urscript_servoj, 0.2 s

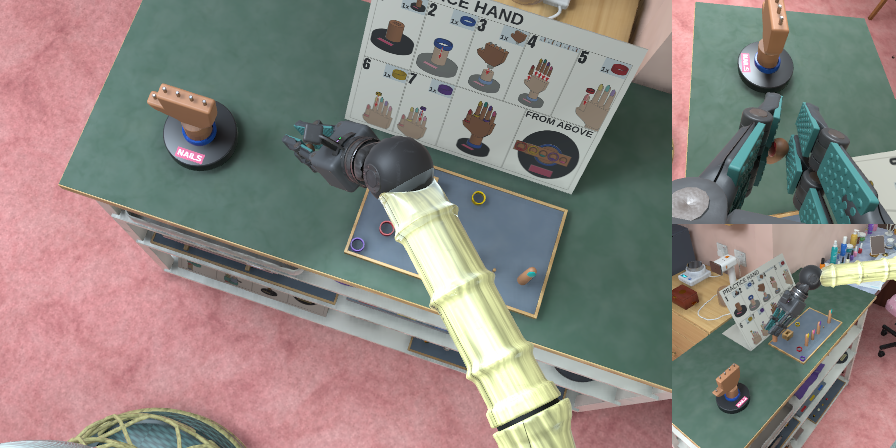R joints 122 44 70 105 135 49 -35, 736 -22 232, 11 68 -72, 99 -14 1, 16. Torso joints 510. Camera 387 -281 1343, 23 14 -96, 51 -86 0
servoj([2.1247, 0.7682, 1.2231, 1.8248, 2.3575, 0.8560, -0.6157])
rq_move(219)
set_torso([0.510])

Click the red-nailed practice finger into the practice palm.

servoj([2.1400, 0.6909, 1.2307, 1.8275, 2.3480, 0.8061, -0.5415])
rq_move(238)
